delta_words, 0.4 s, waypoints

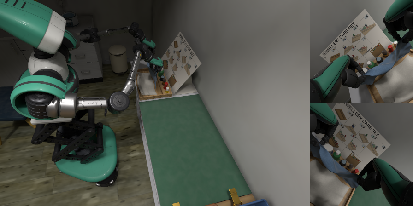R 38 675 844, 1 100 1, 94 -1 35, 0, tips 16 39 123, 16 54 124, 6 45 63, -10 43 56, -22 42 51. L -1 675 1013, 2 100 0, -100 2 -7, 0, tips 15 -39 123, 17 -53 124, 6 -45 62, -10 -43 56, -22 -42 51. Base. Camera 863, 4 76 65, 100 -5 0

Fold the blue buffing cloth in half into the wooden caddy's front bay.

R right 0t500509497i501492497m500500501r500500500l500500500 L right 0t501489496i501509496m500500500r500500500l501501501
